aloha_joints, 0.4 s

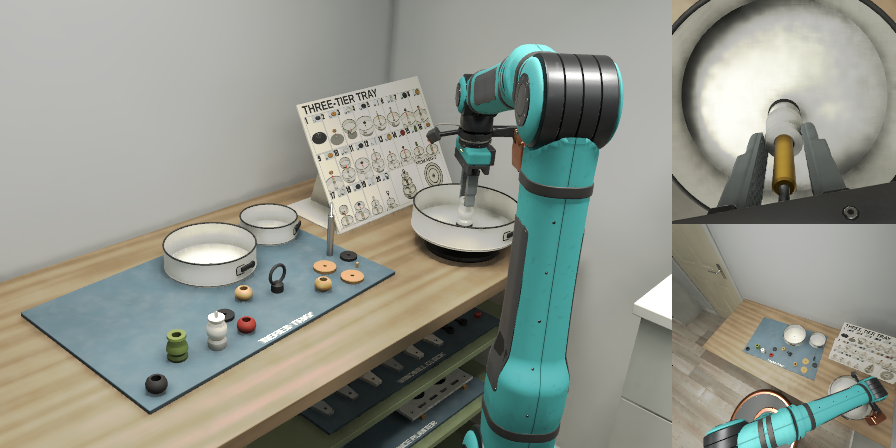R joints 0 -1 111 0 70 85, 630 1 866, 0 0 -100, 100 9 0, 30. Camera -835 310 1497, 90 -2 -43, 0 -100 4
[-0.004, -0.016, 1.933, -0.005, 1.222, 1.489, 0.27]

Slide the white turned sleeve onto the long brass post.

[-0.005, -0.016, 1.933, -0.005, 1.222, 1.490, 0.44]
